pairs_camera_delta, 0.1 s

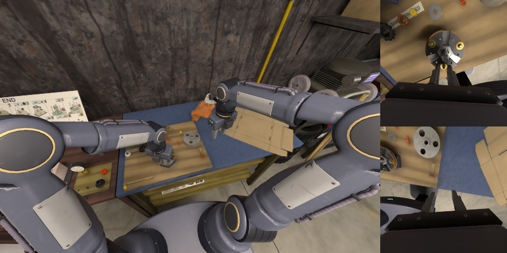R 129 31 593, 0 67 74, 86 -38 35, 40. L -133 171 643, 0 68 74, 97 18 -16, 17. Base. Camera 666, 0 -67 -74

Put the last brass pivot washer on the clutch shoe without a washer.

R: position x=+0 y=+0 z=+0 | L: position x=+0 y=+1 z=+1 grip=+15 | base forward=+0 left=+0 turn_left=+0.0
